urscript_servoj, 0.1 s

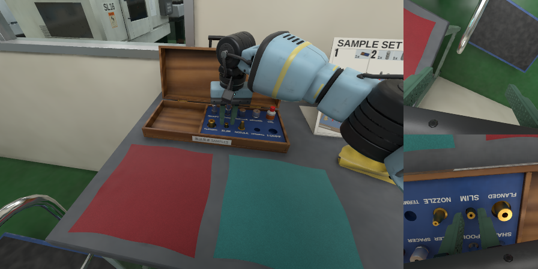R joints 131 14 -85 55 -92 96 -133, 676 -126 59, 5 -1 -100, 10 99 0, 22. L joints 15 127 40 96 127 -99 29, 461 381 249, 0 0 -100, 0 100 0, 110. Torso joints 261. Base. Head -5 40. Camera 242 -7 371, 76 -7 -64, -9 -100 0
servoj([2.2795, 0.2428, -1.4889, 0.9589, -1.6010, 1.6696, -2.3223]) # right
rq_move(205) # right
servoj([0.2703, 2.2222, 0.7009, 1.6796, 2.2080, -1.7225, 0.5013]) # left
rq_move(0) # left
set_torso([0.261])
set_base([0.000, 0.000, 0.0000])
set_head([-0.0868, 0.6984])

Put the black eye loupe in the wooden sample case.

servoj([2.3203, 0.2315, -1.4754, 0.9345, -1.5845, 1.7107, -2.3330]) # right
rq_move(198) # right
set_head([-0.0839, 0.6974])
